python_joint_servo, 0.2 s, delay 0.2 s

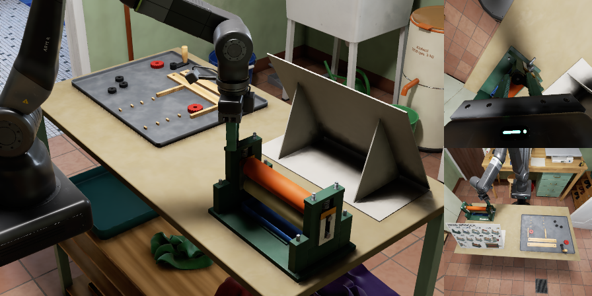R joints 32 31 85 0 64 -168, 436 -311 186, 0 0 -100, 70 71 0, 35. Torso joints 499. Base. Camera -288 -1275 890, 50 70 -51, 81 -59 -1
arm.servo_j([0.557, 0.547, 1.477, 0.002, 1.121, -2.925])
arm.gripper.move(0.035)
torso.move(0.499)
base.move(0.000, 0.000, 0.000)

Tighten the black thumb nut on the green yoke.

arm.servo_j([0.556, 0.548, 1.475, 0.001, 1.124, -2.887])
arm.gripper.move(0.000)
